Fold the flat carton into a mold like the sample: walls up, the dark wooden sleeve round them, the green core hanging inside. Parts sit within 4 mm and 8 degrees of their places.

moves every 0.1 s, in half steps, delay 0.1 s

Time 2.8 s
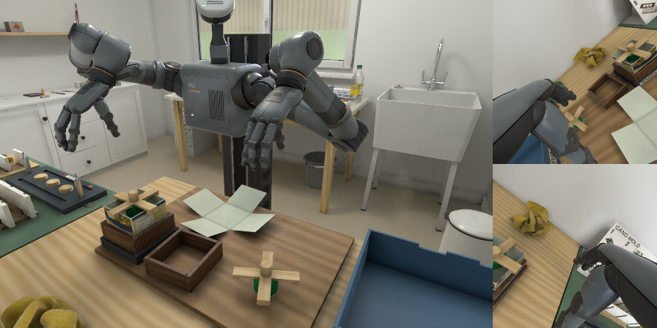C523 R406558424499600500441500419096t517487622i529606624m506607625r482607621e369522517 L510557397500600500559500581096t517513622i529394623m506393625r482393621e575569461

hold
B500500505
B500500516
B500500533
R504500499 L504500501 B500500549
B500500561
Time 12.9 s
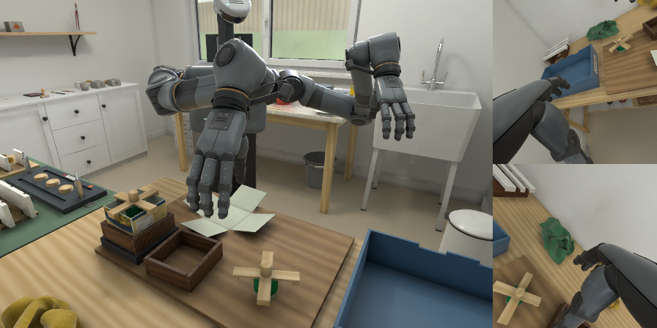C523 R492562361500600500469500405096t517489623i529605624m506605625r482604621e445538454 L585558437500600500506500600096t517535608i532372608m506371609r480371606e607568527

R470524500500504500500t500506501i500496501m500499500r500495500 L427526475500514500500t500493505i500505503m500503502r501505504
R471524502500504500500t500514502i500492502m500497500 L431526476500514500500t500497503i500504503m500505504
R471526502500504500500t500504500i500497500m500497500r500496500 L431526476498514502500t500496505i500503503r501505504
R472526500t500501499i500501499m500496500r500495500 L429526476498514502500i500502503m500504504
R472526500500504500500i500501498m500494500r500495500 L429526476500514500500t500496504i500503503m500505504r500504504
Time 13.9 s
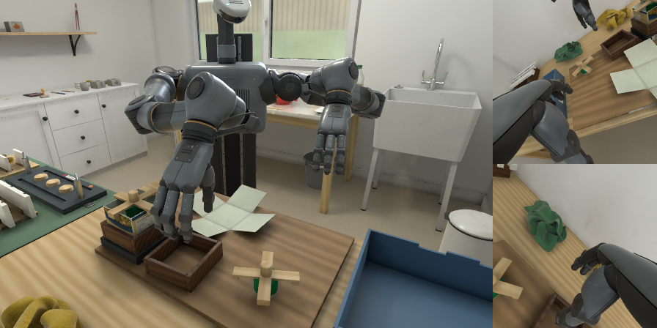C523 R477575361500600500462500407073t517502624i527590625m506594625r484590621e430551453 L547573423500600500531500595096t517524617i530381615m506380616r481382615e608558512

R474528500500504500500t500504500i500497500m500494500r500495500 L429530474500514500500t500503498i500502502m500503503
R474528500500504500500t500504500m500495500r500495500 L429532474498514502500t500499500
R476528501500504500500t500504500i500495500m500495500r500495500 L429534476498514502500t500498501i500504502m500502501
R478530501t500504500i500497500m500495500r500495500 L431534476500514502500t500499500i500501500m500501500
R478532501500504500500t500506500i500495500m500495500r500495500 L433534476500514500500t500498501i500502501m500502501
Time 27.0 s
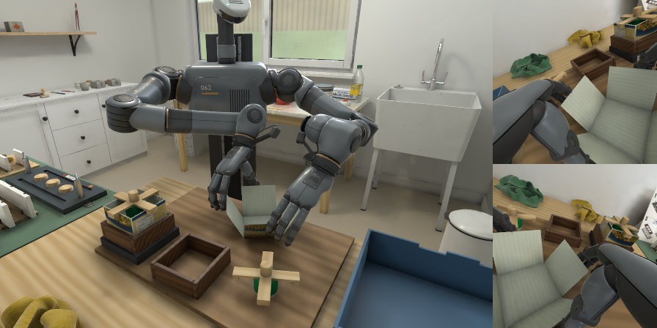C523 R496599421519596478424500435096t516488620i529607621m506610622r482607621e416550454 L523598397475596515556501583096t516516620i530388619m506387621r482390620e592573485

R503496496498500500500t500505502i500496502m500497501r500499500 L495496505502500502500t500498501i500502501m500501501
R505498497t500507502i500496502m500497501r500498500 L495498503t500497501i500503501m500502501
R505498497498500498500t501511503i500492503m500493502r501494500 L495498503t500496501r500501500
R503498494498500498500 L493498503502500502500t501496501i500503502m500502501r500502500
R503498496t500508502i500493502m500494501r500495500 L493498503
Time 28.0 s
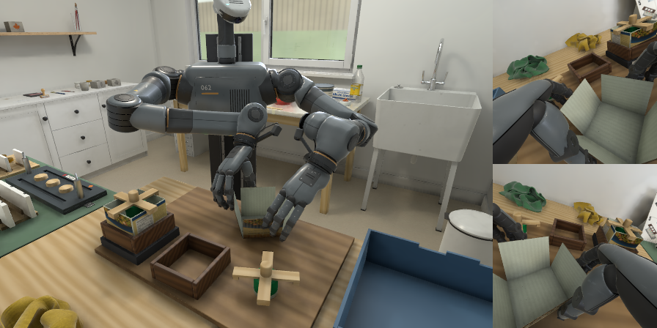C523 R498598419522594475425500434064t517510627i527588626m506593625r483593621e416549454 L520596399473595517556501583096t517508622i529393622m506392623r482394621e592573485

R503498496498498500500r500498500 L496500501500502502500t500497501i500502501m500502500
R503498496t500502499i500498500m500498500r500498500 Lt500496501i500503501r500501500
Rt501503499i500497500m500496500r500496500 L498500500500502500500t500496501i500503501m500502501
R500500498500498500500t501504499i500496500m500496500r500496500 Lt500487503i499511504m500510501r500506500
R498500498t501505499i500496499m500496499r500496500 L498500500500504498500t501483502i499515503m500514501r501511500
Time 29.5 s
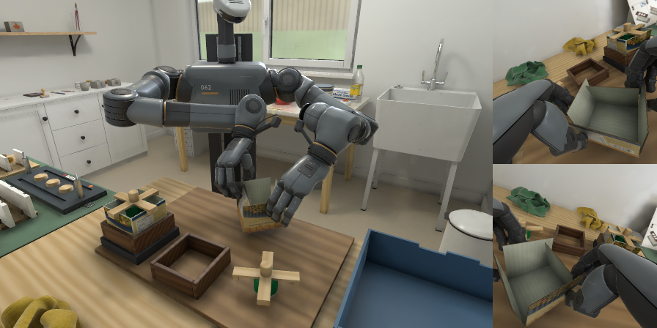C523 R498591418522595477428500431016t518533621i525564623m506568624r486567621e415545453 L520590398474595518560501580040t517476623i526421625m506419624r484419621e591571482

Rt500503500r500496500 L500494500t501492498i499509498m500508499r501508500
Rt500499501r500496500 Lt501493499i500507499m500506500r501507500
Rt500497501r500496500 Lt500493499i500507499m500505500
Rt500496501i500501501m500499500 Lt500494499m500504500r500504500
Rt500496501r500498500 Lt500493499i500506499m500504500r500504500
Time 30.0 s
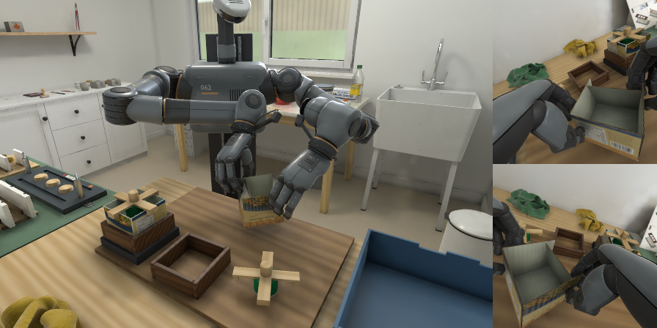C523 R498589418522595477428500431011t517535621i525560623m506564624r486561621e415544453 L520588398474595518560501580020t518467621i526431624m506431624r485431621e591570482

Rt500497501i500502501m500500501 Li500506499m500504500r500504500
Rt500492502i501507501m500505501r499507500 L498500502t500498500r500504500
Rt500492502 Lt500501501i500503500r500504500
Rt501493501r499508500 Lt500503501i500501500
Rt501496501i500501500 Lt500504502i500499501r500502500
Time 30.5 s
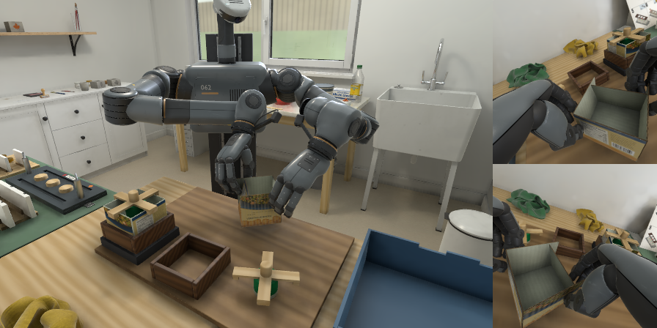C523 R498589418522595477428500431024t516526624i525567625m506567625r486564621e415544453 L519588398474595518560501580011t517464621i525436623m506436624r486437621e591570482

Lt500504501m500500501r500502500
Rt501500500
Li500501500r500502500
Rt501502499 Lm500501500
Rt501502500 Lt501501501
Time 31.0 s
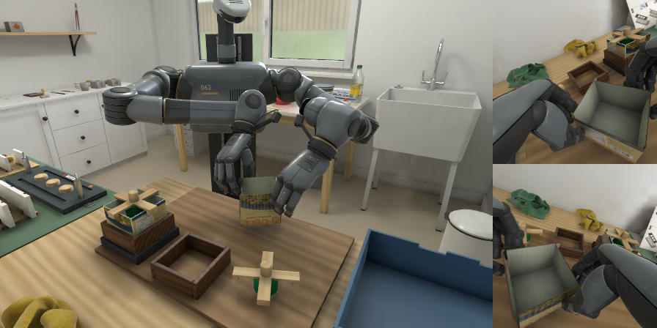C523 R498589418522595477428500431029t516522624i525568625m506568625r486568621e415544453 L519588398474595518560501580016t516468623i525435624m506436624r486440621e591570482

R498498498500498500500t501503500 L498498500500498500500
R491496493500494500500t501503500 L496494497500494500500i500499500
R482490483500490498500 L491490493500490498500t500501500
R468486467501480496500t501503499 L482484487500480498500
R456486453501472496500 L473482480501472496500t500499500i500501500r500501500
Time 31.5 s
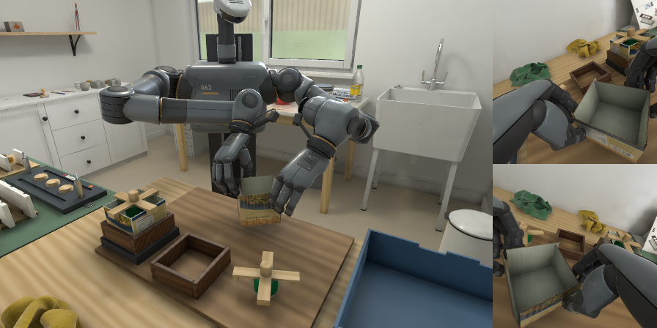C523 R496588417523595478431500428028t517524624i525568625m506568625r486568621e412544454 L519587398474595517556500583017t517470624i525435624m506437624r486441621e591570481

R447486444501468496500 L467484475501468494500t500499500
R442490437501464494500e419486533 L462484472499464494500
R441492433501464494500 L460486472499462496500
R443494431501464494500 L457488474499464496500
R445496433501464494500 L457490474499464494500
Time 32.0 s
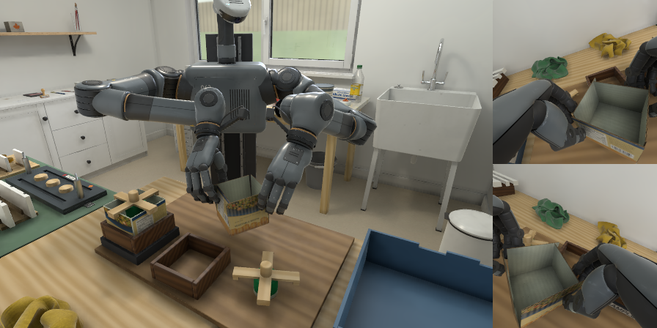C523 R483585401532594487456502410026t517526623i525569625m506568625r486568621e392540462 L510582391474596510529498596017t517470624i525435625m506437624r486442621e585568474

R447496432499464494500 L455492473499464494500
R449498432499464492500e469494522 L453492473497464493500
R449498432497462492500i500498499e479492517 L451492473497464493500e469494477
R449500432497462493500e491494509 L449494473497462493500e437490459
R453500433497464493500 L449496473499464494500e429492459
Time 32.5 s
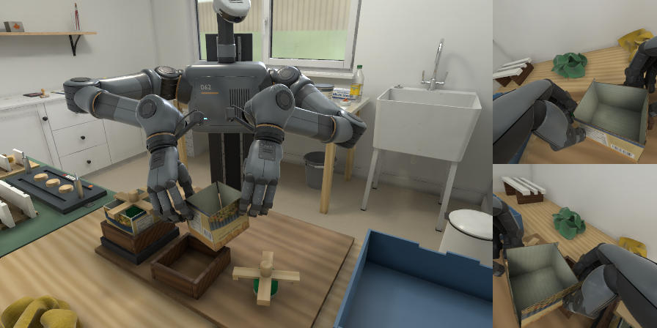C523 R468584383540592499489503401026t517526623i525568625m506568625r486568621e382539468 L498580383477597500496499600017t517470624i525435625m506437624r486442621e573566464

R458500437497468493500 L451498475497468493500
R465504446497472493500t500501501i500500501 L458500480497472493500
R477506464497480495500i500501501 L471502488497480495500
R487502480496488497500 L483500493498488498500
R495502493
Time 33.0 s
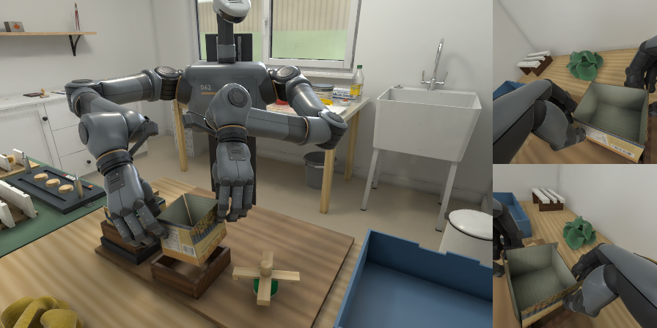C523 R458585368544590508516501401025t517526624i525568625m506568625r486568621e385541466 L487580377483598492468502595017t517470624i525435624m506437624r486442621e557564456

R500500498500498502500 L498500500
hold
R502498500500500500500t501500499
hold
Rt501499499
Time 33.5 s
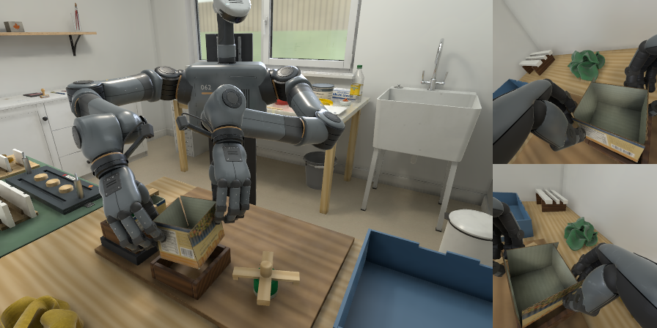C523 R457585367543590509519500402025t517526624i525568625m506568625r486568621e385541466 L486580376483598492466502594017t517470624i525435624m506437624r486442621e555564455

hold
hold
R497508504496504497500 L498506500496504497500
R495518505493508495500 L496514497493506495500
R495522505 L496518499495506495500
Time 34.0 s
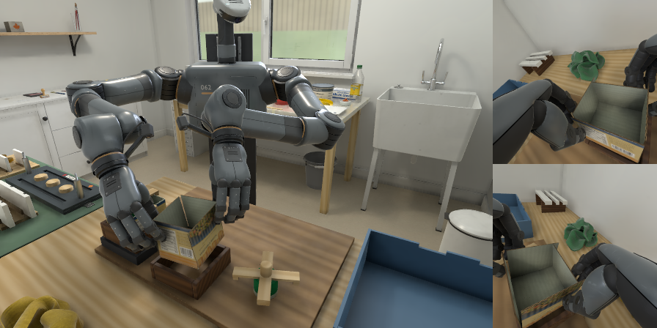C523 R457586367544589507518499402026t517525623i525568625m506568625r486568621e385541466 L486580376484598491467503594017t517469624i525435624m506437624r486442621e556564455

R496518501 L496516499
R494512499t500500501 L492514497
R490508497 L488510496
R488504496500502502500t500501501 L490508499497500504500
R492504499497502506500t500501500 L492510499497500508500
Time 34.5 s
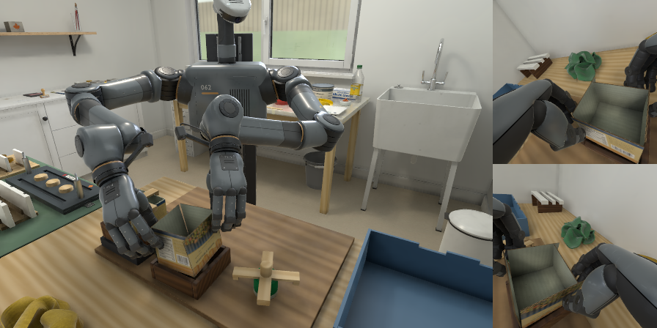C523 R455590367546589504515497401027t517525624i525568625m506568625r486568621e383544468 L484584375486598489470506595017t517469624i525435624m506437624r486442621e555565456

R498504500496500512500 L500518500496500512500
R504504501496500516500e505486497 L506524503496500516500
R506504501495500518500 L508526503495500518500e528524518
R506504503496500516500 L508524501496500516500
R506506503496500512500 L506520503496500512500
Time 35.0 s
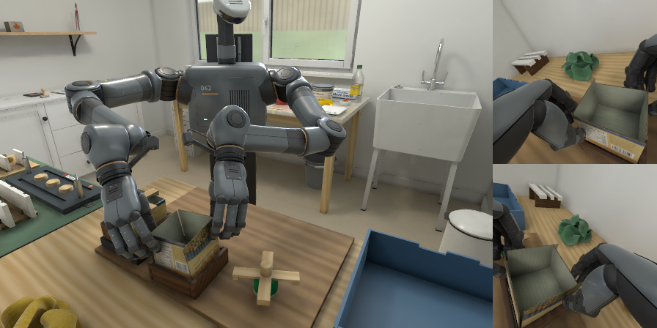C523 R455591367536593501515495401026t517525624i525568625m506568625r486568621e383542467 L484589375475596486469506595017t517469624i525435624m506437624r486442621e559571459

R504510503499500508500 L504518503
L502510500500500502500
L500504500
R500500500
hold
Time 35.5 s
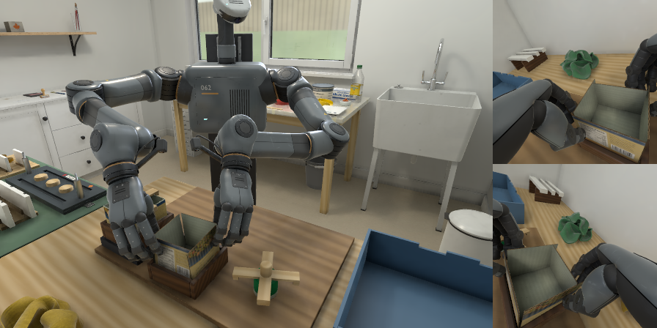C523 R455593368530595500515495401026t517525624i525568625m506568625r486568621e384541466 L485593376469594484469506595017t517469624i525435625m506437624r486442621e562573461

hold
hold
R500502500
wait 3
R500502500 L502506500
R502506502 L502512502
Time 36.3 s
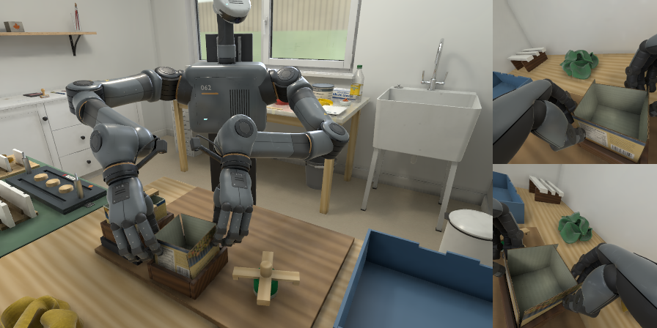C523 R455593368530595500516495401026t517525624i525568625m506568625r486568621e384541466 L485593376469594484469506595017t517469624i525435625m506437624r486442621e561573461

R504512503 L504520503
R506514503 L504524503
R504514503 L504522503
R502510502t500498500i500502500m500502500r500502500 L504516503
R496506499t500496500i500504500m500503500r500504500 L506508503t500502500i500499500m500498500r500497500
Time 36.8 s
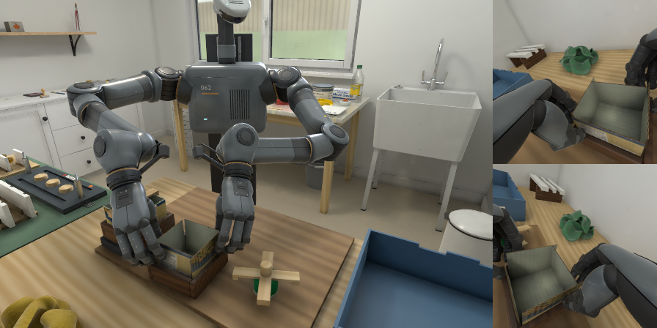C523 R456596368530595500516495401026t517525624i525568625m506568625r486568621e385543466 L486598376469594484469506595017t517469624i525435625m506437624r486442621e562576463

R492502499t500497500i500502500m500502500r500502500 L508504503r499494500
R486490498500500502500t500494500i500505500m500505500r500505500 L510496499500502498500t500509500i501493500m500492500r499492499
R480472499t500496500 L513482496503506496500t500511500i501491500m500490500r499488500
R467444503499500506500 L520466487505510491500r499488500
R452424507501500510500 L528456476506516485500
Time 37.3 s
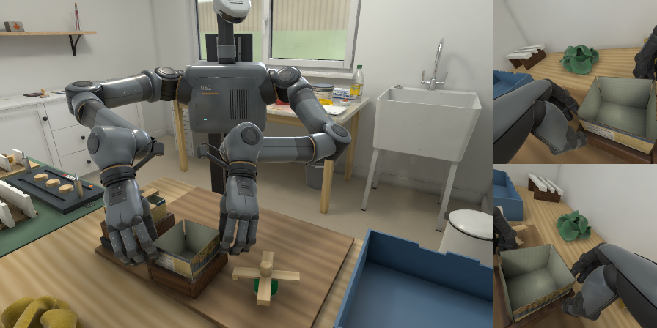C523 R453593368529596500516495401039t517519624i526574625m506574625r485574621e384542467 L488597376471595487472505596034t517478624i526428625m506428624r485431621e564575463

R440418508503500510500 L533456464507518483500m500498500
R432420506503500510500 L540464457507518481500
R426426508502500512500e480456523 L545472454507520481500
R420430509502500512500 L547480454505520480500
R418448510502500512500 L545492456505520480500
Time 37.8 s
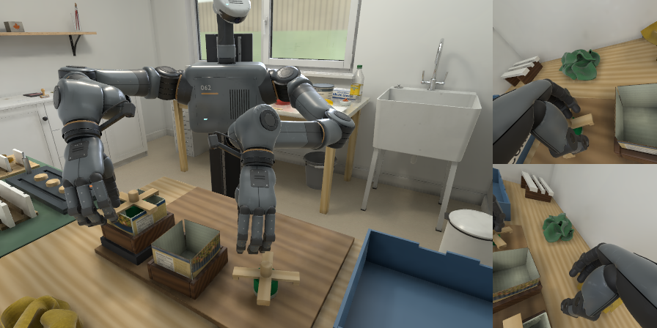C523 R434572370519598500516497401040t517519624i526575625m506575625r485575621e378531473 L499587366486599496489502599040t517482624i526425625m506425624r485425621e563564458

R418466508503500510500 L542504458503518482500
R437492505503500508500 L531512468502514486500
R461510502501500506500 L519516481501510490500
R484512502 L509510491499506494500
hold
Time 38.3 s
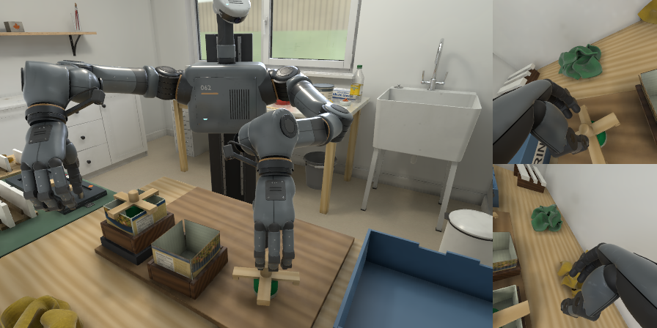C523 R418568371511599502516500401040t517519624i526575625m506575625r485575621e373528478 L508589357499600500503500600040t517482624i526425625m506425624r485425621e561558455

hold
hold
L498508502e504496501
L498518502t500496500i500502500m500503500r500503500
L500526502t500495500i500504500m500505500r500505500
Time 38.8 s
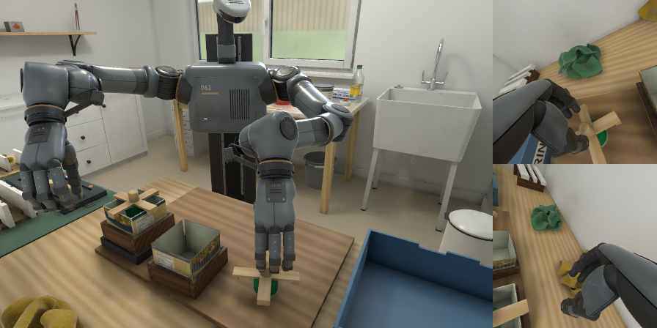C523 R418568371511599502516500401040t517519624i526575625m506575625r485575621e373528478 L508591357500600499503501600040t517481624i526425625m506425624r485425621e561558455

L500532502502498500500t500493500i499507500m500507500r501507500
L500528500t500490500i499511500m500511500r501511500
L500518500t500489500i499512500m500511500r501511500
L500510500t500498500i500501500m500501500r500505500
Lt501493498i500503499m500501499r500504500
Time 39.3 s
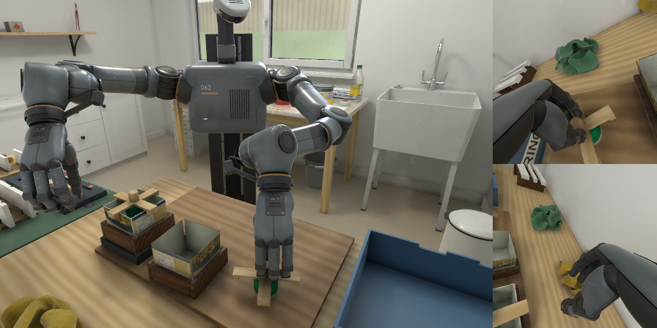C523 R418568371511599502516500401040t517519624i526575625m506575625r485575621e373528478 L508597357500600500502500600016t517470624i525438625m506438625r486438621e561561456

L502504500t502487496i500505498m500502499
Lt502485496i499508498m500504499
L500500500t501487496i499508497m500504499r500502500
L500494500i499509497m500505498r500502500
L500476500
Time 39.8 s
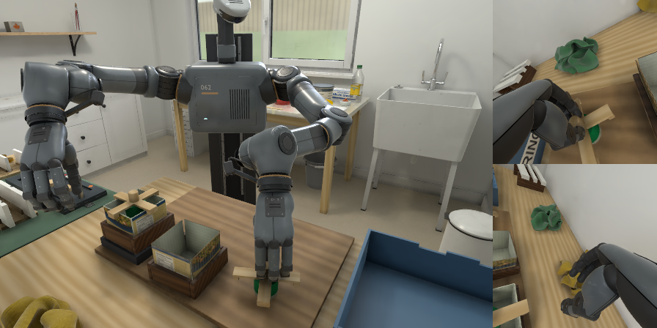C523 R418568371511599502516500401040t517519624i526575625m506575625r485575621e373528478 L508597358500600500502500600013t517467623i525437624m506437624r486441621e561561456

L500456500t501492498i499507499m500504499
L500454500
L500462502
L500478500
hold
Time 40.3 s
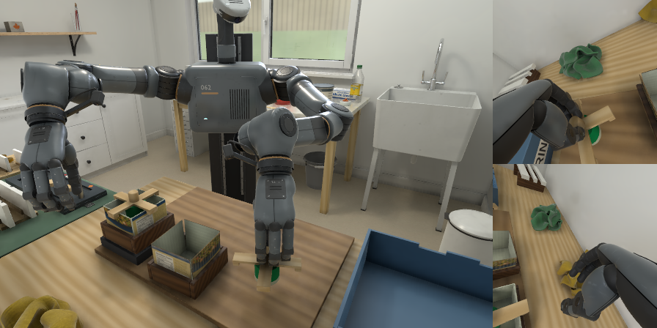C523 R418568371511599502516500401040t517519624i526575625m506575625r485575621e373528478 L508588358500600500502500600014t516468623i525438625m506437624r486442621e561558455

hold
hold
L495488503498502502500
L491474505498506502500
L481456507500510500500
L466444511500512500500
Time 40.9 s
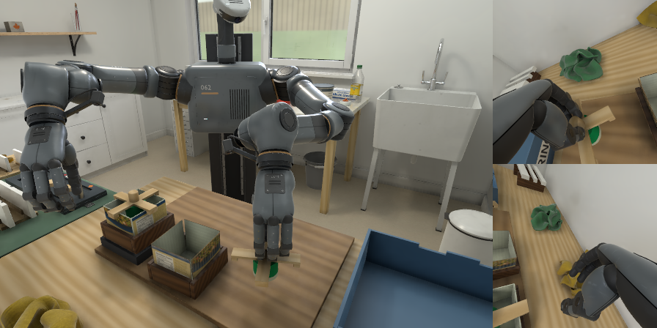C523 R418568371511599502516500401040t517519624i526575625m506575625r485575621e373528478 L507585358499600499504501600014t516468623i525438625m506437624r486442621e561557455

L447444519498516502500
L436454525498518502500
L427464528498516502500e479480489
L425474528500516502500
L421484529500518502500
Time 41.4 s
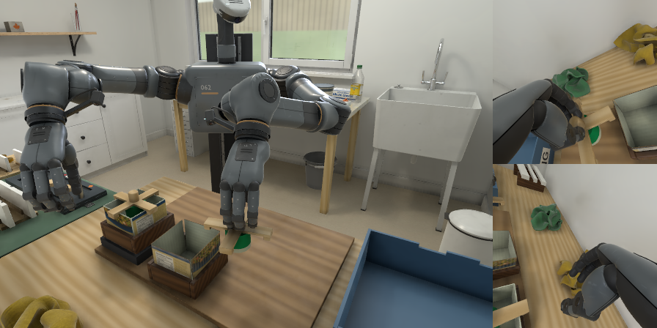C523 R418568371511599502516500401040t517519624i526575625m506575625r485575621e373528478 L493573363498600498518502598014t516468623i525438625m506437624r486442621e557552453

L421494529500516502500
L423504527498516502500
L432512525498514502500
L451516519500512502500
L470514512500508502500
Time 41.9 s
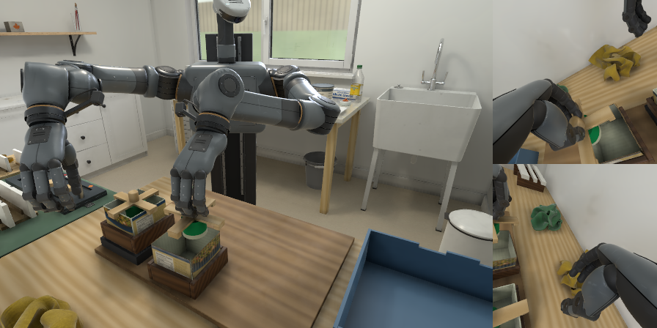C523 R418568371511599502516500401040t517519624i526575625m506575625r485575621e373528478 L472572370496600497533504594014t516468623i525438625m506437624r486442621e549552451

L489510505
L498504502
hold
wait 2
Lt502492498
L502498500
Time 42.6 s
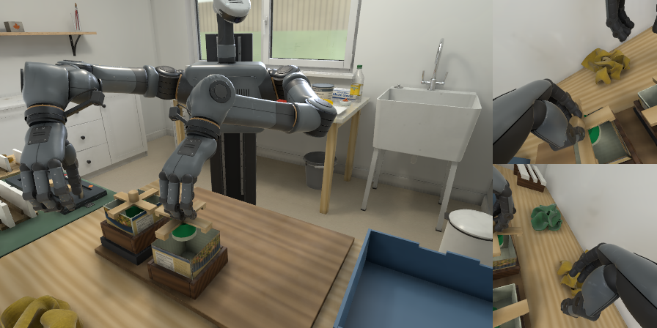C523 R418568371511599502516500401040t517519624i526575625m506575625r485575621e373528478 L468574372495600497536504593014t516468623i525438625m506437624r486442621e548553451

hold
hold
hold
L502508502500502500500
L504518503502504502500
L504530503
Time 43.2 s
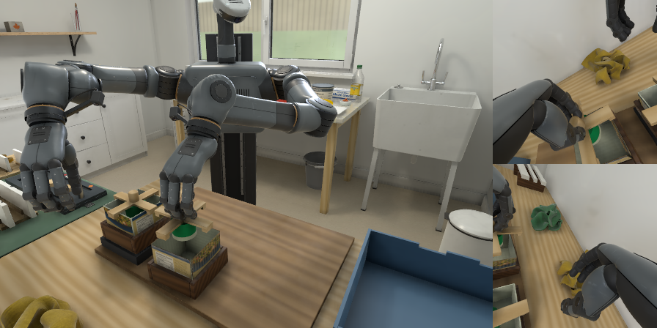C523 R418568371511599502516500401040t517519624i526575625m506575625r485575621e373528478 L469574372495600497536504593014t517468623i525438625m506438624r486442621e548553451

L504536503
L502534502
L500526500
L500520500
L500516500
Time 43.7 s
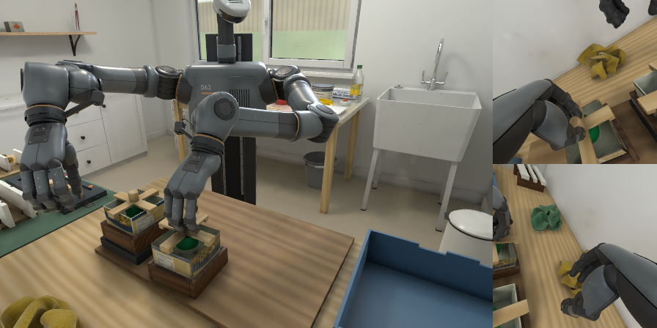C523 R418568371511599502516500401040t517519624i526575625m506575625r485575621e373528478 L469583372494600498537504593014t517468623i525438625m506438624r486442621e550558452

L500512500
L498506500
L498504498
hold
hold
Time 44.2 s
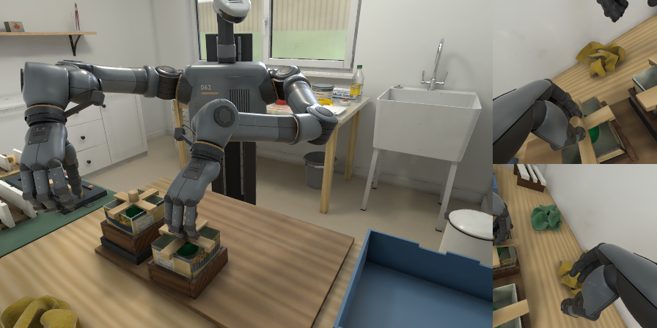C523 R418568371511599502516500401040t517519624i526575625m506575625r485575621e373528478 L469585372494600498537504593014t517468623i525438625m506438624r486442621e549559452

hold
L500498500t501496499i500503499m500502499
Lt501500500i500501500m500501500
Lt500501500i500499500m500499500r500499500
L500498500
L500496500i500499500m500498500r500498500
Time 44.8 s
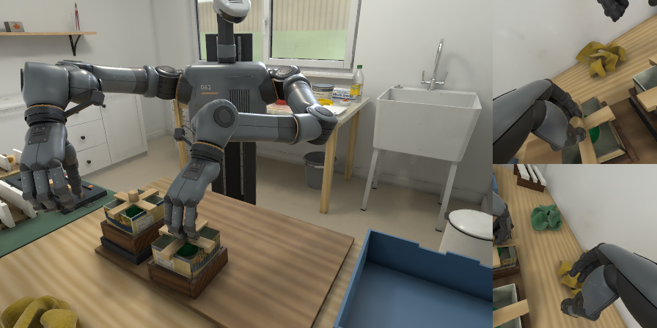C523 R418568371511599502516500401040t517519624i526575625m506575625r485575621e373528478 L469585372494600498537504593016t517470624i525437625m506438625r486442621e549559452

L500494502m500499500r500499500
L500486502t500505500i501494500m500495500r499493500
L500476500t500503500i500497500m500498500
L504462503t500508500i501493500m500493500r499491500e505476495
L511448506t500502500i500499500m500498500r500495500
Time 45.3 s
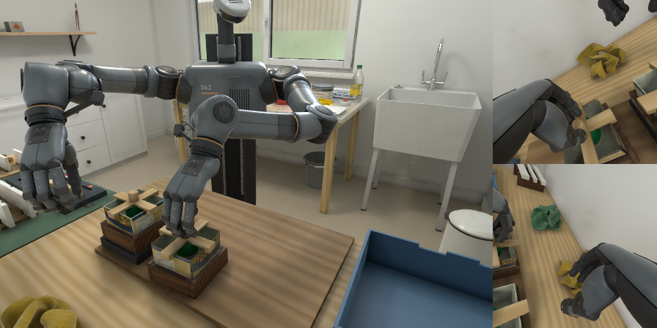C523 R418568371511599502516500401040t517519624i526575625m506575625r485575621e373528478 L469583372494600498537504593023t517473623i525432625m506433625r486436621e549558452

L524432516t500507500i501494500m500493500r499492500
L537424524t500501500i500499499m500499500r500497500
L550426531t500507500i501494499m500494500r499493500
L556436534t500510500i501490500m500490500r499490500
L548454529502500500500t500516500i501485500m500485500r499487500
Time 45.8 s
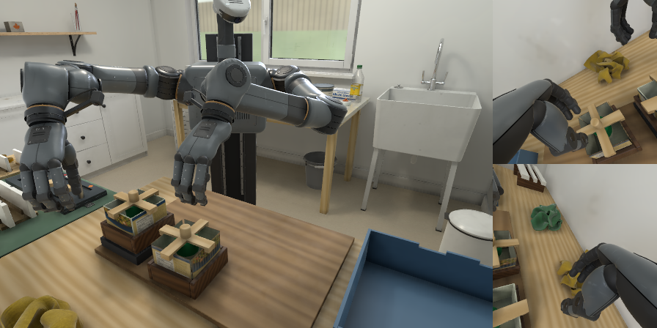C523 R418568371511599502516500401040t517519624i526575625m506575625r485575621e373528478 L476565377494600498537504593034t517479624i526428624m506428625r485427621e556551452

L533470521t500514500i501486500m500486500r499487500
L516486512r499491500
hold
Lt500502500
hold
